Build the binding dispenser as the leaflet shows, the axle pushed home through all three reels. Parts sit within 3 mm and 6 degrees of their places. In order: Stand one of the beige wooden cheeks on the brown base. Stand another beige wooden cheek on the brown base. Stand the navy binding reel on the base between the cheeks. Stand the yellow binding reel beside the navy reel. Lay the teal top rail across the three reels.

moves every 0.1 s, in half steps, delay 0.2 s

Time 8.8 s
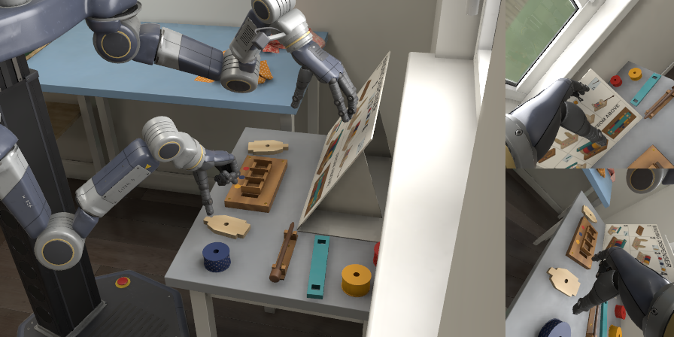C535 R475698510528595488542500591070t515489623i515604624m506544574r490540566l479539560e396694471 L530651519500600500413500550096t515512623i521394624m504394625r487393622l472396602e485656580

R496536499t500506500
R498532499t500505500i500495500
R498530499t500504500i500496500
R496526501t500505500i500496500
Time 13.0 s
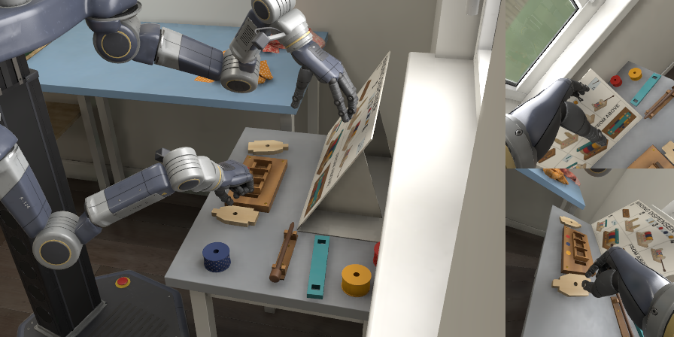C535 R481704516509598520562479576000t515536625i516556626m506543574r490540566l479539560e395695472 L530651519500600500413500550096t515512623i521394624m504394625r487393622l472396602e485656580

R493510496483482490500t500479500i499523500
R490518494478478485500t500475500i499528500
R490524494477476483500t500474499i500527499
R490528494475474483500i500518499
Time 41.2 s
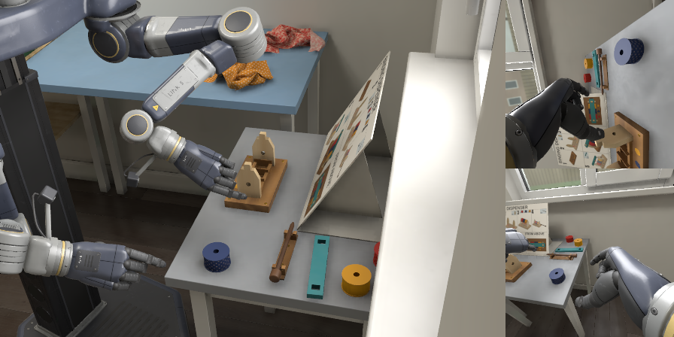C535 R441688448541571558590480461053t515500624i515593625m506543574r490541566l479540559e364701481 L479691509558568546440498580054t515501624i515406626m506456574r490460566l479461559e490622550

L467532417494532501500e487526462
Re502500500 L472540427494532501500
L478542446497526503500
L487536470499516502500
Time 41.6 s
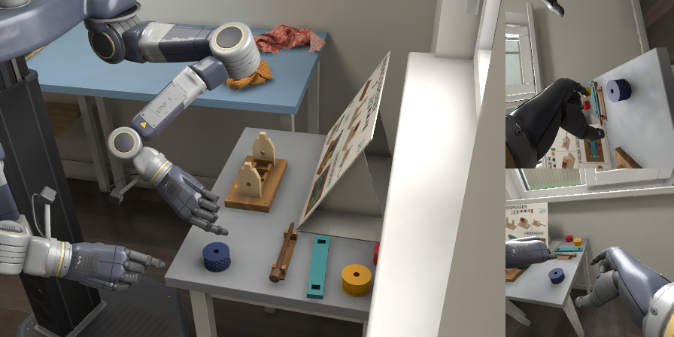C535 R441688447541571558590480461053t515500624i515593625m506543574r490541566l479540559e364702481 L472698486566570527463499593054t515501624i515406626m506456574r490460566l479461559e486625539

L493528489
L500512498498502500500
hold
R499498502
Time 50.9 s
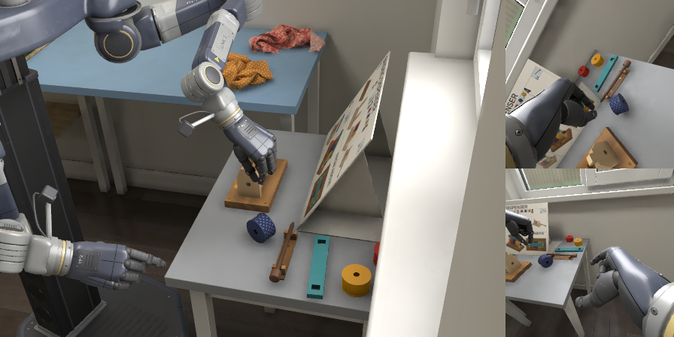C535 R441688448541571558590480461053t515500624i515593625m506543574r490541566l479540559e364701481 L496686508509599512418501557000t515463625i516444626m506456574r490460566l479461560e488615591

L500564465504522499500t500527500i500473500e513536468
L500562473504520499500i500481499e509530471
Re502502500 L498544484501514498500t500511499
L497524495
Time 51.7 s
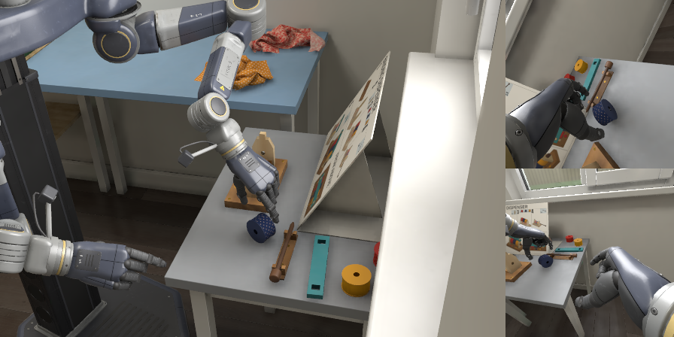C535 R441688448541571558590480461053t515500624i515593625m506543574r490541566l479540559e364701481 L496700499512598513428500570055t515501624i515405625m506456574r490460566l479461560e491623584

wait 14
L498520500t500493500i500507500
L498542500
L498546500t500493500i500507500
L500536500t500494500i500507500
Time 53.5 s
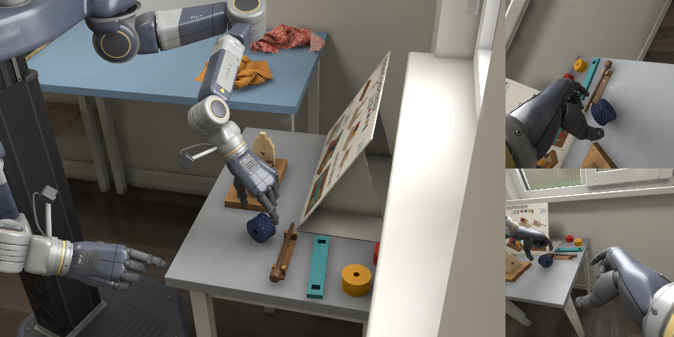C535 R441688448541571558590480461053t515500624i515593625m506543574r490541566l479540559e364701481 L496703499512598513428500570050t515497624i515409625m506456574r490460566l479461560e491625583

L498524500t500494500i500506500e501512494
L498514500t500495500i500506500
L498506500t500495500i500506500
Li500505500
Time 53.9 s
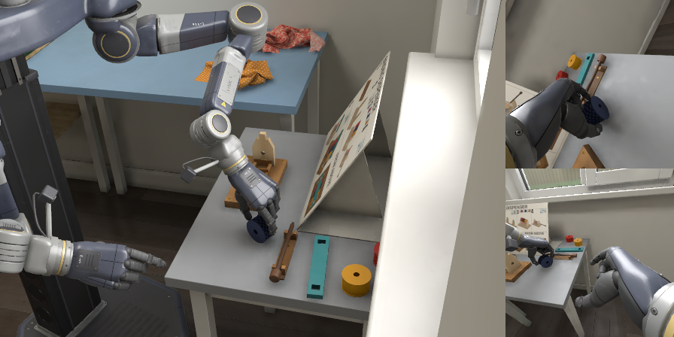C535 R441688448541571558590480461053t515500624i515593625m506543574r490541566l479540559e364701481 L496710499512598513428500570038t515490624i515417625m506456574r490460566l479461560e491630582

L498500500t500498500i500503500
Lt501492500i501508500m500501498r500500498l500500498
Lt501486499i501514499m500500497r500500497
Lt501484498i501515498m500500497l501500497
L498500500500500502500t501483498i501517498m500500497r500500497
Lt501483498m500500497r500500497l501499497
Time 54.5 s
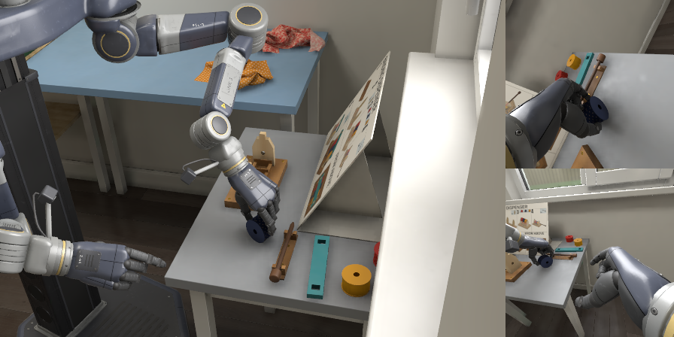C535 R441688448541571558590480461053t515500624i515593625m506543574r490541566l479540559e364701481 L496711499512598512428500570034t515488624i515421625m506456573r490460564l479461558e491631582

Li502517497m500500497
L498496500m500500497r500500497l500500498
L499482502m500500497l500500498
L499462502500498498500m500500497r500499497l500500498
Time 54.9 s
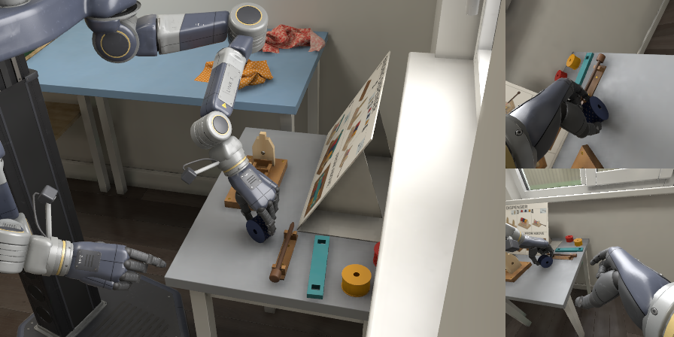C535 R441688448541571558590480461053t515500624i515593625m506543574r490541566l479540559e364701481 L496711499512599513428499570033t515487624i514421625m506456569r490460561l479460555e491631582

Re502502500 L499438506500492498500e499460506
L497418513500486500500m500500497l500499498e498448507
L498410527500482500500e492444518
L497414540500480500500m500499498r500499499e487446532
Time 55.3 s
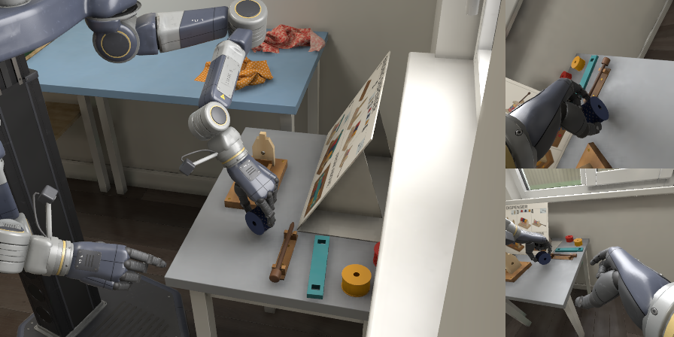C535 R441688448541571558590480461053t515500624i515593625m506543574r490541566l479540559e364701481 L496703500512598513427500568033t515487624i515422625m506456565r490459558l479460553e491626583

L495424557500478500500e481450548
L495432571500478500500e474460560
L493448582500478500500r499499499l500499499e471494575
L493466590500480502500e464510579
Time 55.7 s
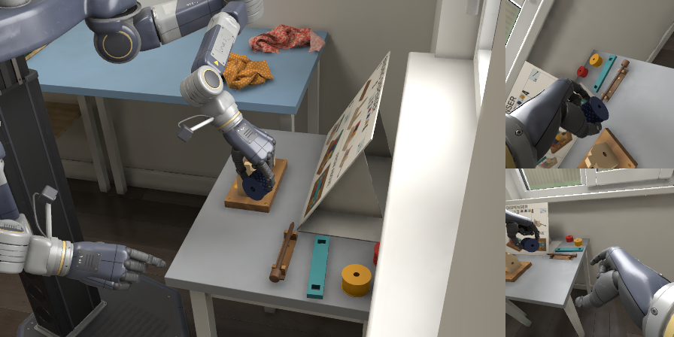C535 R441688448541571558590480461053t515500624i515593625m506543574r490541566l479540559e364702481 L495685508510599514417500556033t515487624i515422625m506455563r490459557l478459551e488614590

L494484594502480501500e457498585
L495498596502478500500e450494580
L494514592500478500500e446506573
L494528584500480500500e448514564
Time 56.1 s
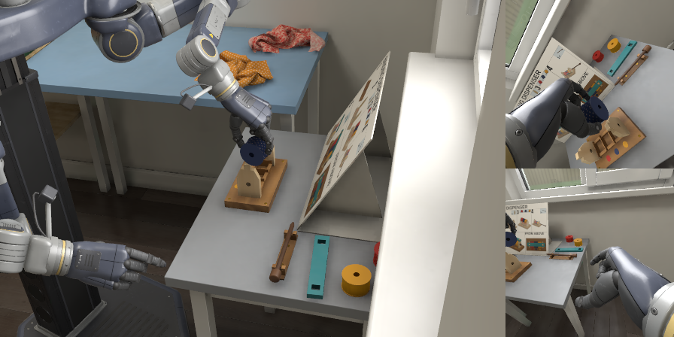C535 R441688448541571558590480461053t515500624i515593625m506543574r490541566l479540559e364701481 L494677528507599515409500542034t515487624i515422625m506455563r490458556l478458551e479612608

L495538563500484500500e462518546
L497538540502488500500
L498528519502494500500
L498518507500496500500
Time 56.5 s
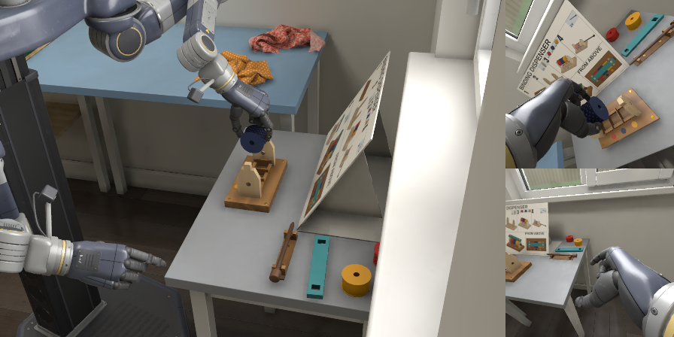C535 R441688448541571558590480461053t515500624i515593625m506543574r490541566l479540559e364701481 L493682546505599516404500528034t515487624i515422625m506455563r490458556l478458550e468615622

L499510502500498500500
L498504500
hold
hold
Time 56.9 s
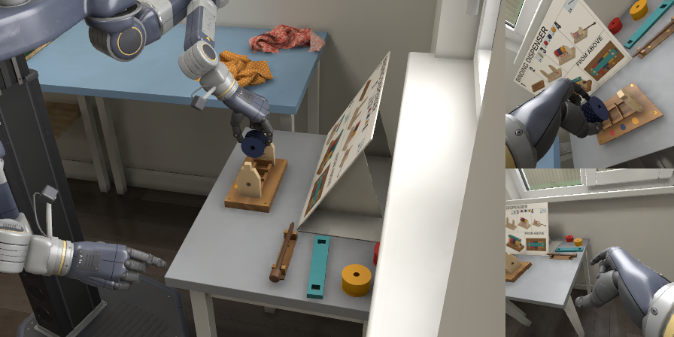C535 R441688448541571558590480461053t515500624i515593625m506543574r490541566l479540559e364701481 L493687549504599516403500525034t515487624i515422625m506455563r490458556l478458550e468618624

hold
hold
hold
L498498499
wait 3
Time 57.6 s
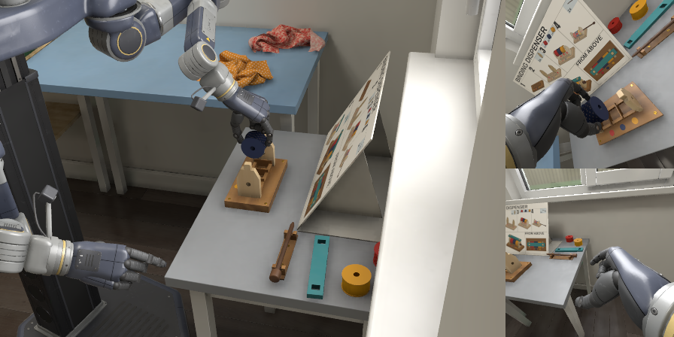C535 R441688448541571558590480461053t515500624i515593625m506543574r490541566l479540559e364701481 L493687548504599517403500525034t515487624i515422625m506455563r490458556l478458550e468618623

L501526504492500502500
L501552506484500504500e471538532
L501552506486500503500
L500540502
L498528499
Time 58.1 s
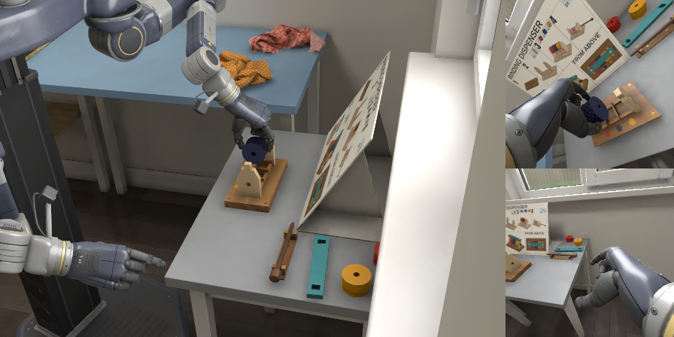C535 R441688448541571558590480461053t515500624i515593625m506543574r490541566l479540559e364701481 L493693549502599511403500525034t515487624i515422625m506455563r490458556l478458550e465622627

L498520499
L498510500
L499502502
L499500504
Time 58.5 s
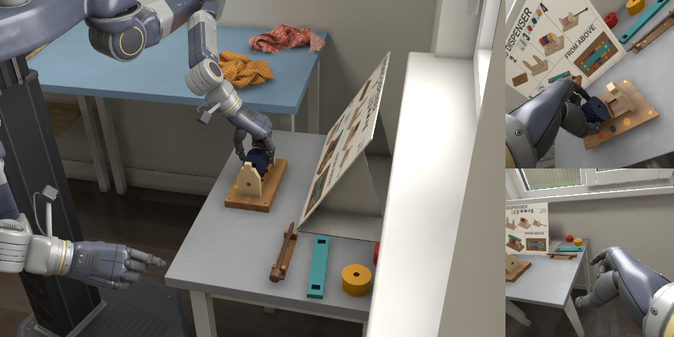C535 R441688448541571558590480461053t515500624i515593625m506543574r490541566l479540559e364701481 L494701549502600509403500525034t515487624i515422625m506455563r490458556l478458550e464628627

L499502504
L498502500504500499500
L497502497506500499500
L497506495507500496500
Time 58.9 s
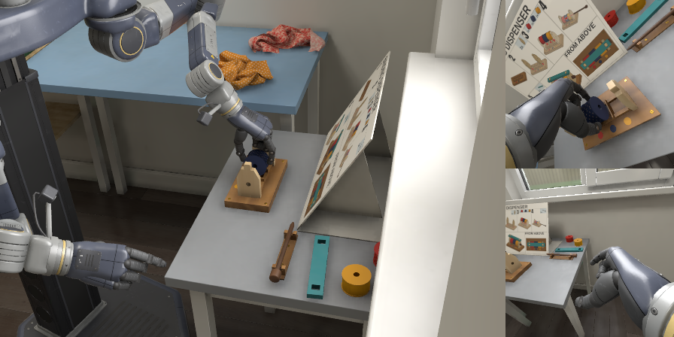C535 R441688448541571558590480461053t515500624i515593625m506543574r490541566l479540559e364701481 L494701550502600508403500525034t515487624i515422625m506455563r490458556l478458550e463629628

L497508495509498496500
L496510493508500498500
L497512495506500499500
hold
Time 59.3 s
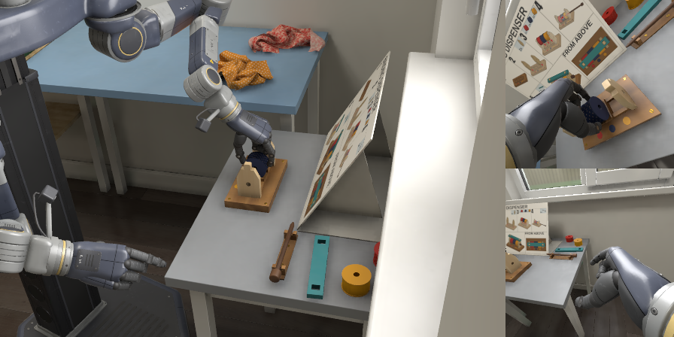C535 R441688448541571558590480461053t515500624i515593625m506543574r490541566l479540559e364701481 L494703549504599514403500524034t515487624i515422625m506455563r490458556l478458550e467630624

hold
L498500500
Le503494497
hold
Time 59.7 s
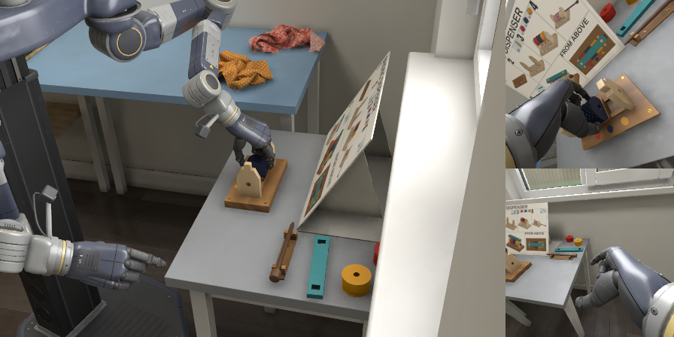C535 R441688448541571558590480461053t515500624i515593625m506543574r490541566l479540559e364701481 L493704548504599517403500524034t515487624i515422625m506455563r490458556l478458550e470632622

hold
L498498500t501487499i501512499r500499500
Lt500496500i500504500
Lt500501500i500499500r500501500
Lt500502500i500498500r500501500
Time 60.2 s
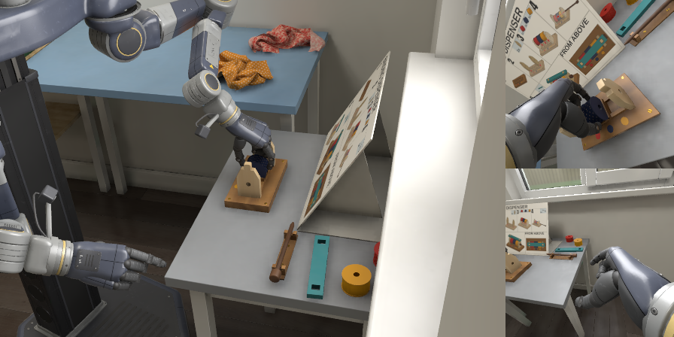C535 R441688448541571558590480461053t515500624i515593625m506543574r490541566l479540559e364701481 L493704548504599517403500524034t515487624i515421625m506455563r490457556l478458550e470631622

L498498500t500503500i500497500
Lt500504500i500496500
Lt500511500i500488500m500501505r500501502l501502502
Li500488500m500501506r500501506l501502505
Lm500500506l500501504
L500496498m500500506l500501506
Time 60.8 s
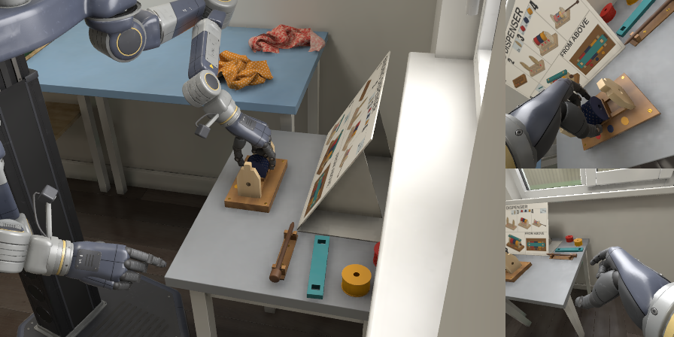C535 R441688448541571558590480461053t515500624i515593625m506543574r490541566l479540559e364701481 L493704548504599516403500524044t515494625i515414626m506456564r490459556l478459551e470631622

L501478494502502500500m500500505r500500502
L502458485504506499500r500500502l501501504
L510438467507512494500m500500502r500500502
L522428445512516491500r500500502e548454445
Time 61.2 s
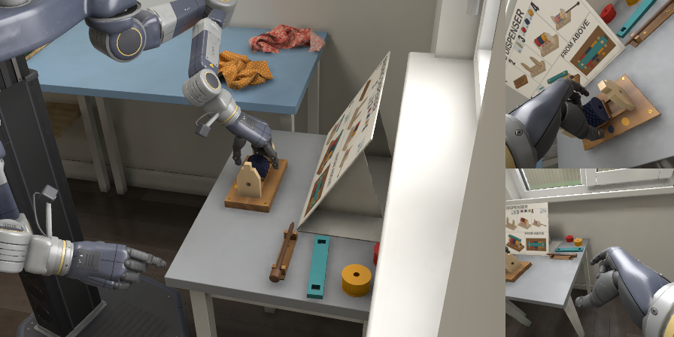C535 R441688448541571558590480461053t515500624i515593625m506543574r490541566l479540559e364701481 L494702548505598517403500525054t515501624i515406625m506456572r490459562l478461558e470630622

L532432428514520490500r500500502e555456423
L537442417514522490500e552462417
L542456409514522488500e547472408
L545468407514522488500e541480406
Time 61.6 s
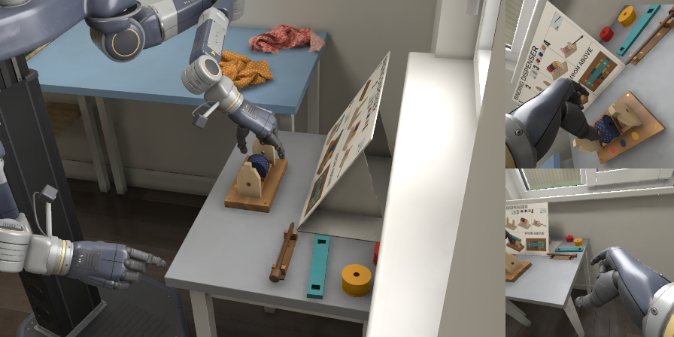C535 R441688448541571557590480461053t515500624i515593625m506543574r490541566l479540559e364701481 L499688537512596524407503536055t515501624i515406625m506456574r490459565l479461560e479621611

L546478404514520488500e534488405
L548488404514520488500e527494409
L549500406512522489500e519502409
L549508406512522489500e513510412
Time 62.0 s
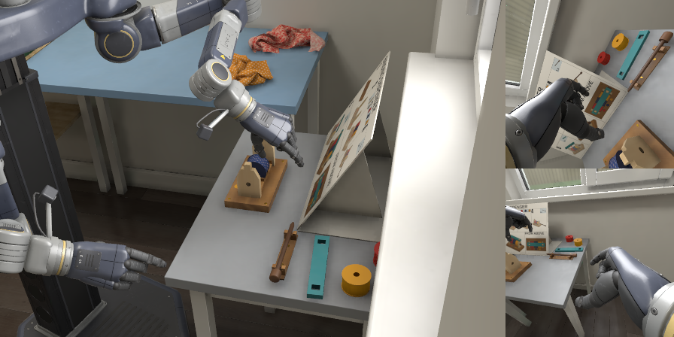C535 R441688448541571557590480461053t515500624i515593625m506543574r490541566l479540559e364701481 L510681517524592531414505551055t515501624i515406625m506456574r490459565l479461560e488616590

L549518406514522488500e509516411
L547526408514522488500e503522413
L548534410512522489500e498526416
L547542414512522489500e493530421
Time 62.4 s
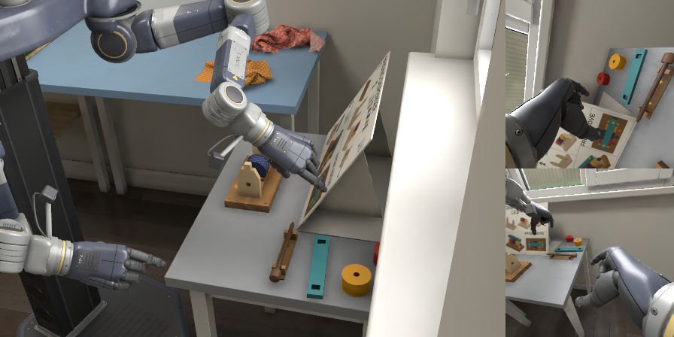C535 R441688448541571557590480461053t515500624i515593625m506543574r490541566l479540559e364701481 L521682496536586536424505565055t515501624i515406625m506456574r490459565l479461560e492618570

L545548417514524488500e488540418
L544554419513524486500e482544420
Re502500500 L542560426511522487500e475548424
L537562433510520489500e471550431
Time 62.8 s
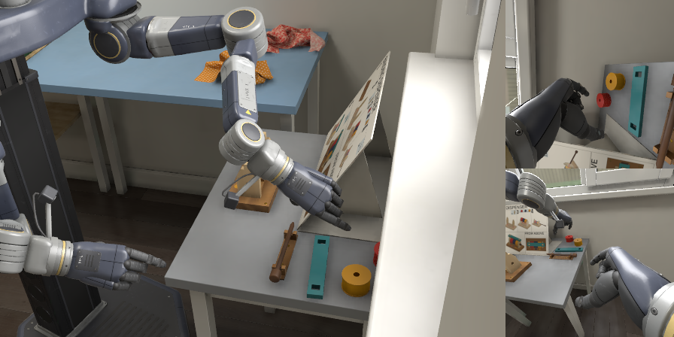C535 R441688448541571557590480461053t515500624i515593625m506543574r490541566l479540559e364701481 L532690476549579538436503577055t515501624i515406625m506456574r490459565l479461560e490624552

L528552454508514492500
L516538473505510495500
L508520490
hold
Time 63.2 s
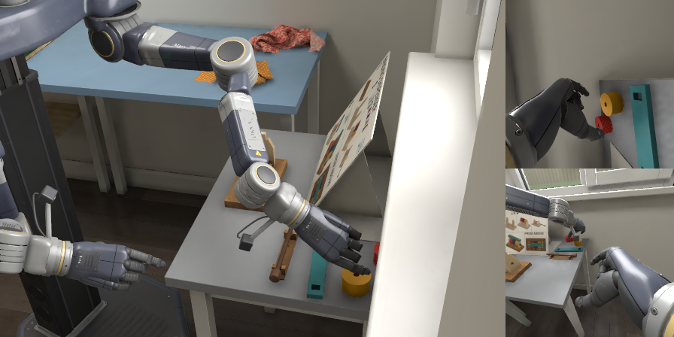C535 R441688448541571558590480461053t515500624i515593625m506543574r490541566l479540559e364701482 L540702461559572537447500585055t515501624i515406625m506456574r490459565l479461560e484633536

L501502504
hold
hold
hold
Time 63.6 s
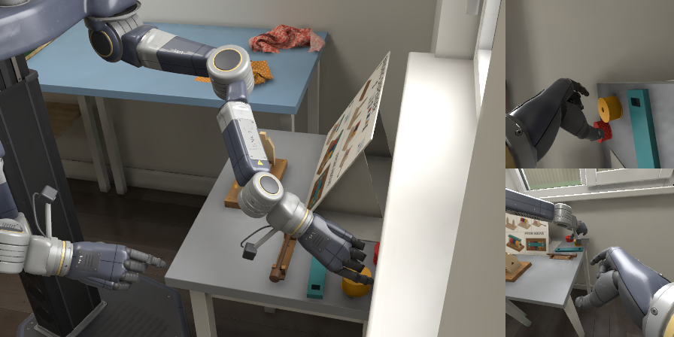C535 R441688448541571558590480461053t515500624i515593625m506543574r490541566l479540559e364701482 L542705459561571536449500586055t515501624i515406625m506456574r490459565l479461560e483636534

hold
hold
L499498502
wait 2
L497520505t500496500i500504500
L497540505
L497542505t500496500i500504500
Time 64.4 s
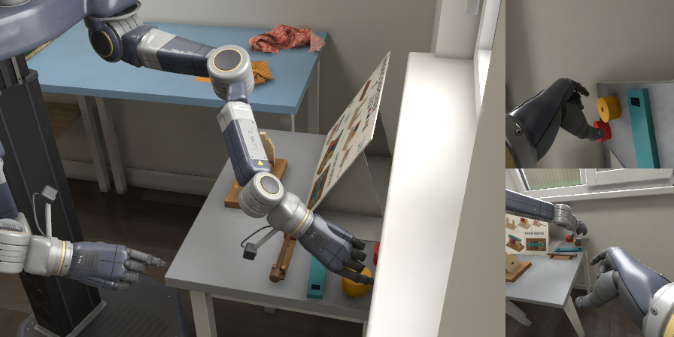C535 R441688448541571558590480461053t515500624i515593625m506543574r490541566l479540559e364701481 L542705459561571536449500586054t515501624i515406625m506456574r490459565l479461560e483636534

L499532504t500496500i500504500
L499524502t500496500i500504500
L498514500t500496500i500504500
L498506500t500496500i500504500
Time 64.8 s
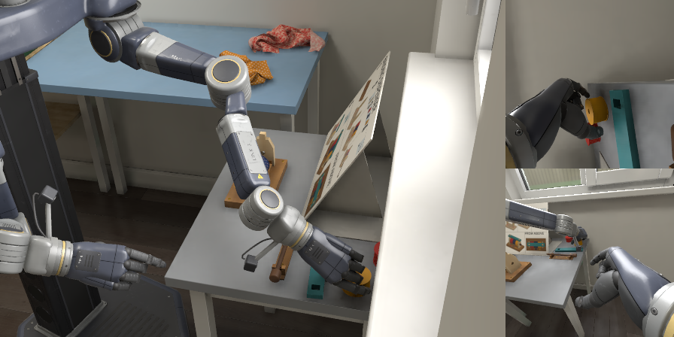C535 R441688448541571558590480461053t515500624i515593625m506543574r490541566l479540559e364701481 L542714460561571536449500586046t515495624i515412625m506456574r490459565l479461560e481641533

Lt500496500i500505500
Lt500496500i500505500
Lt500497500i500505500
Lt500496500i500505500
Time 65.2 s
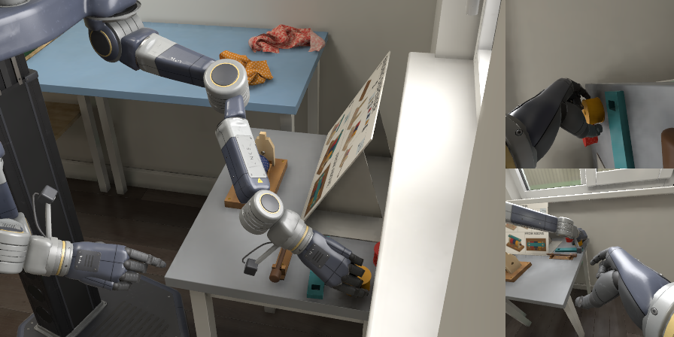C535 R441688448541571558590480461053t515500624i515593625m506543574r490541566l479540559e364701481 L542716460561571536449500586039t515491624i515417625m506456574r490459565l479461560e480643532

Li500501500
L499498502i501504500
Lt501491499i501510499m500500498r500500498l500499498
Lt501485499i501516498m500500497r500500497l501500497
Lt501485498m500500497l501500497
Lt501483498i502517497m500500497r500500497l501500497
L499494502t501483498i502517497m500500497r500500497
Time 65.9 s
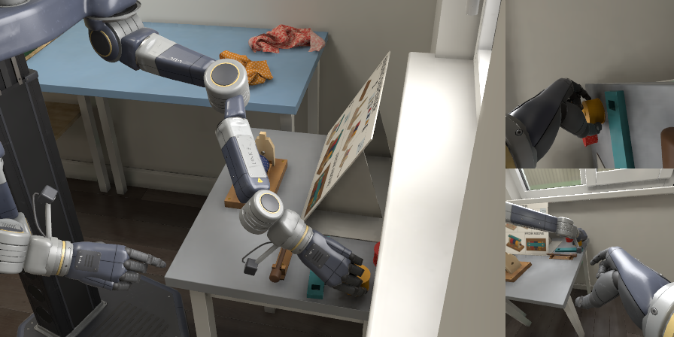C535 R441688448541571558590480461053t515500624i515593625m506543574r490541566l479540559e364701481 L542716460561571536449500586034t515488624i515421625m506456572r490459563l479461557e481643533

L497478503m500500497l500500498
L495460505497498503500m500500497r500500497l500500498e514472515
L488446511489496513500e525460535
L482438521483494523500m500500497r500499497l500499498e532456554
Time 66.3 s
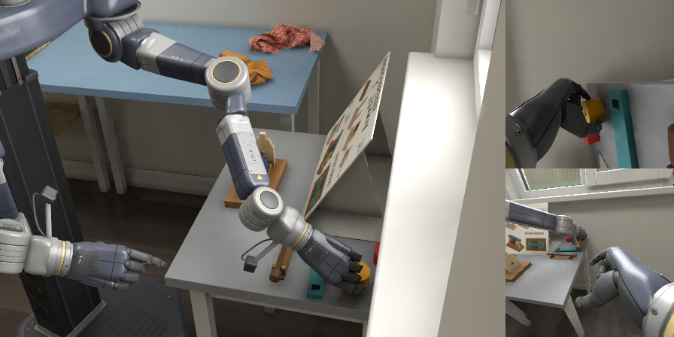C535 R441688448541571558590480461053t515500624i515593625m506543574r490541566l479540559e364701481 L541713460560571536449500586033t515488624i515422625m506456568r490460560l479461555e481642533

L472442529478494528500e533460566
L463452536477494530500m500500497l500499498
L457462542479494530500
L453470544479492530500m500499498r499499499l500499499
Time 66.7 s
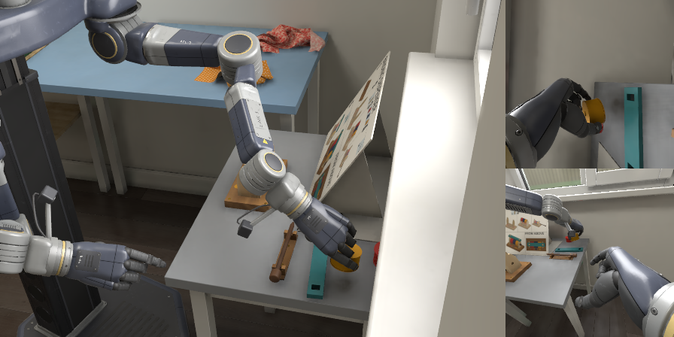C535 R441688448541571558590480461053t515500624i515593625m506543574r490541566l479540559e364702481 L536701464546585527446503584033t515488624i515422625m506456565r490459557l479460552e488632544

L451478545477492530500
L450486547477494530500e506504583
L450494547477494530500e501504580
L450498547479492530500
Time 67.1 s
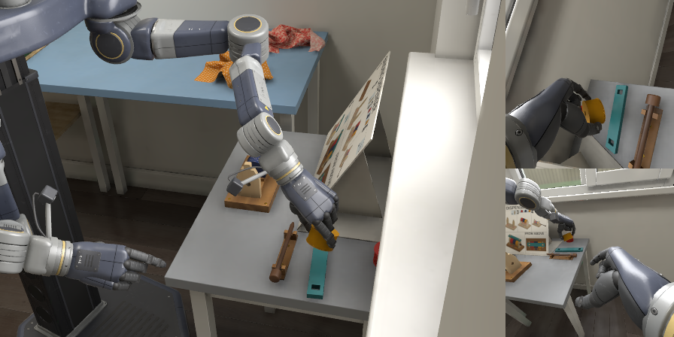C535 R441688448541571558590480461053t515500624i515593625m506543574r490541566l479540559e364702481 L525696473525596513441504580034t515488624i515422625m506455563r490458556l478459551e492630563

L450502547479492530500
L449506545478494528500
L449512545478494528500
L449516545477494530500e472536577
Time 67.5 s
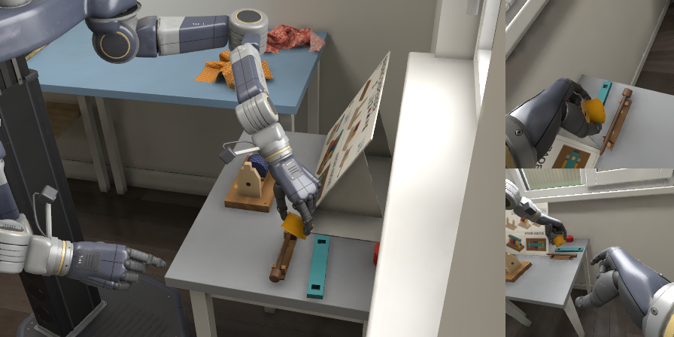C535 R441688448541571558590480461053t515500624i515593625m506543574r490541566l479540559e364702481 L514696483502600497435504576034t515488624i515422625m506455563r490458556l478459551e491633581

L451520545477494530500e466536572
L455526544478494528500
L458534539480494528500
L465538533481496525500
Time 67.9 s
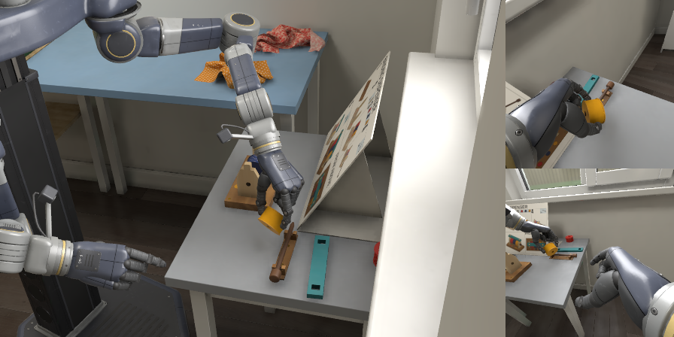C535 R441688448541571558590480461053t515500624i515593625m506543574r490541566l479540559e364701481 L502700492481596479431502573034t515488624i515422625m506455563r490458556l478459551e485641598

L477536522486496518500
L488532511493498512500
L495522503
L498514500502500500500
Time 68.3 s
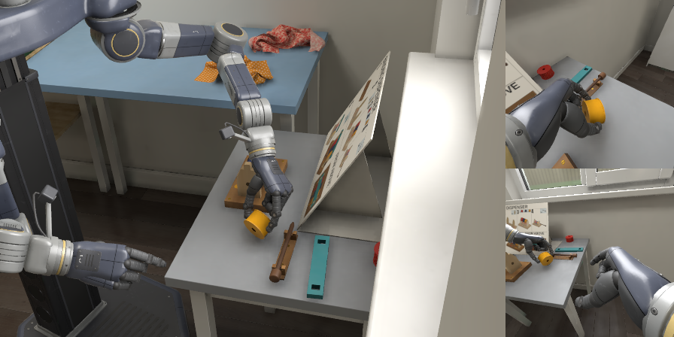C535 R441688448541571558590480461053t515500624i515593625m506543574r490541566l479540559e364701481 L495708498467588466428500570034t515488624i515422625m506455563r490458556l478459551e475651609

L499506502510500489500e512486491
L501502504520500481500
L501504504527500475500
L501504504526500473500
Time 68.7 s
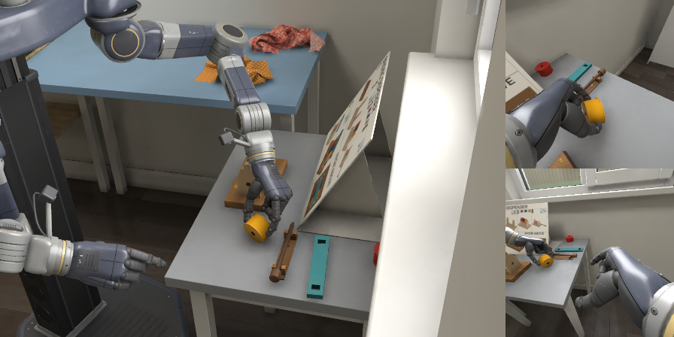C535 R441688448541571558590480461053t515500624i515593625m506543574r490541566l479540559e364701481 L495711499470591470429499570034t515488624i515422625m506455563r490458556l478459551e475652609

L498504500527500475500
L497502497527500475500
L495502497526500473500t499483498r500499499
L495502497526500473500e526488448
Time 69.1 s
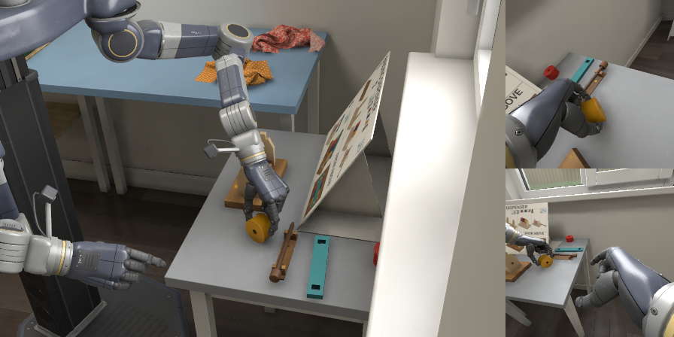C535 R441688448541571558590480461053t515500624i515593625m506543574r490541566l479540559e364701481 L496711499488599489429499570034t516488625i515422625m506455563r490458556l478459551e479650603

L495504497527500475500
L495504497529500474500
L495506497528500472500
L495502497525500475500
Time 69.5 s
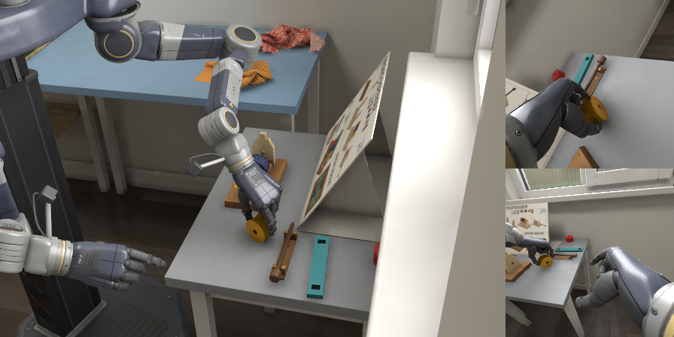C535 R441688448541571558590480461053t515500624i515593625m506543574r490541566l479540559e364701481 L496711499507599508429499570034t515488625i515422625m506455563r490457556l478459551e485648593

L497484503515500484500e511484462
L498462511505498495500e507476494
L496434528498490500500e503470522
L493416545493480504500e500464541
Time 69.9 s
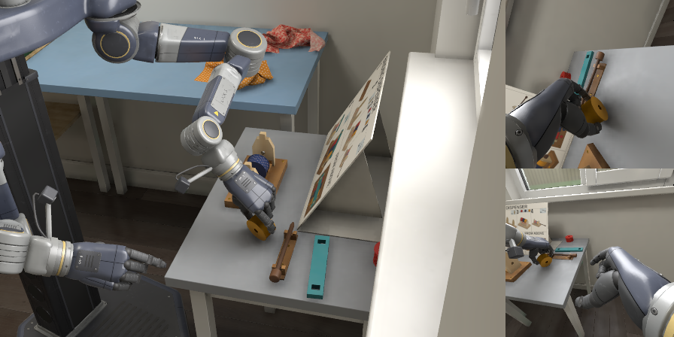C535 R441688448540571558590480461053t515500624i515593625m506543574r490541566l479540559e364701481 L496709500521595522428500570034t514488624i515422625m506455563r490457556l478459551e488645581

L492410558491476504500
L493412564491476506500
L492416570491476506500
L489420575491476506500e475472566
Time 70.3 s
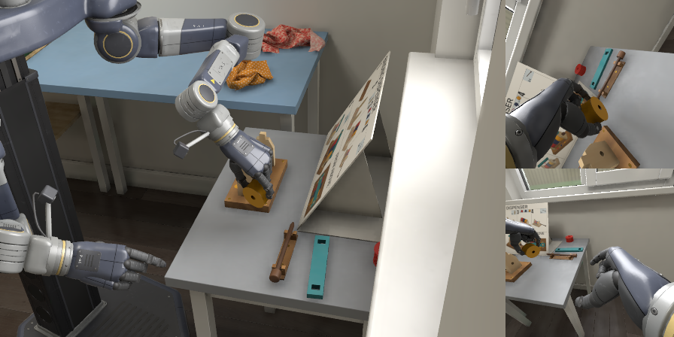C535 R441688448541571558590480461053t515500624i515593625m506543574r490541566l479540559e364702481 L495691510516597519419502559034t514488624i515422625m506455563r490457556l478459551e488638590

L489428581491474506500e469470574
L488444587493474506500
L490488585493476506500
L491532574491476504500
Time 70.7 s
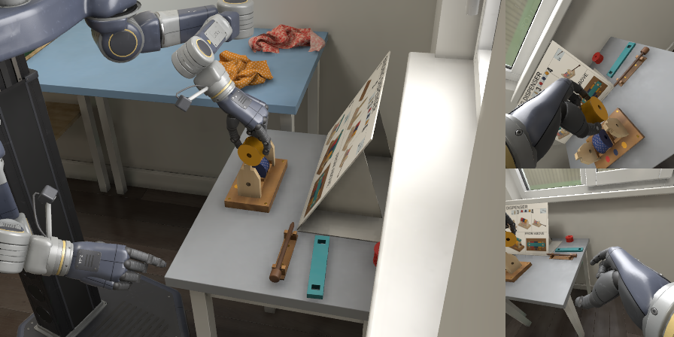C535 R441688448541571558590480461053t515500624i515593625m506543574r490541566l479540559e364701481 L493675526508599514410501543034t514488624i515422625m506455563r490457556l478459551e483633605

L493556547493480504500
L497556519495486503500e474532521
L497540505499492502500
L498522500500496500500
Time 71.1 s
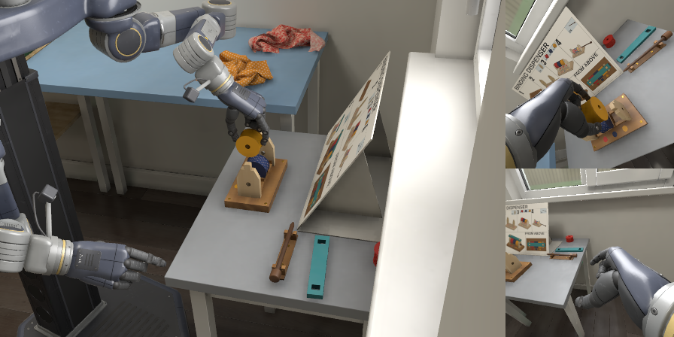C535 R441688448541571557590480461053t515500624i515593625m506543574r490541566l479540559e364702481 L491682540503600509404500528034t514488624i515422625m506455563r490457556l478459551e471639620

L498510499
L498504500
hold
hold
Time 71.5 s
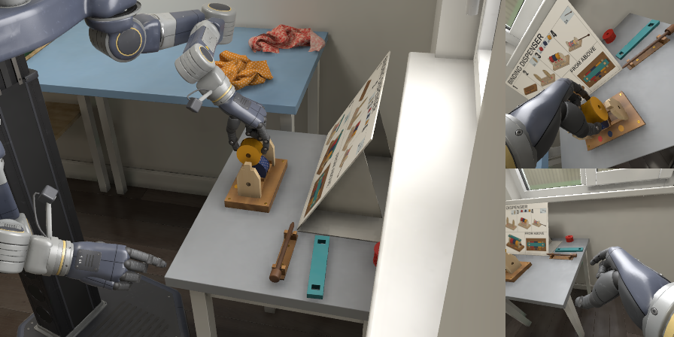C535 R441688448541571558590480461053t515500624i515593625m506543574r490541566l479540559e364701481 L491687540502600509403500525034t514488624i515422625m506455563r490457556l478459551e469642621

hold
hold
hold
L498498499
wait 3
L500526500490500502500
